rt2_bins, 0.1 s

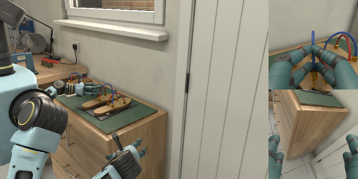R 339 -234 70, 56 68 -48, 83 -41 38, 112, tips 19 -66 131, 19 66 131, -19 66 131, -19 -66 131. L 577 302 101, 85 -50 -14, -51 -86 0, 0, tips 18 3 132, 19 -7 133, -19 -7 133, -19 10 132. Base. Camera -99 -772 599, 62 69 -37, 74 -67 -1

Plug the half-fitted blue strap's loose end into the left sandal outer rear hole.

0 128 128 128 128 128 128 0 128 128 128 128 128 128 128 128 128 128 128 128 128 128 128 128 128 128 254 128 128 128 128 128 128 128 128 128 128 128 128 128 128 128
